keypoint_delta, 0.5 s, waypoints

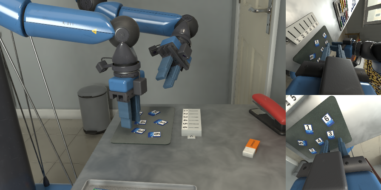R -53 314 639, -1 100 0, -48 -1 -88, 31. L 45 231 702, -37 50 -79, -55 -80 -24, 24. Base. Camera 1130, -2 36 93, 100 7 0

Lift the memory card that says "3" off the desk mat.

R503523504500499499500500500 L506500506500500501501500501 B500500500
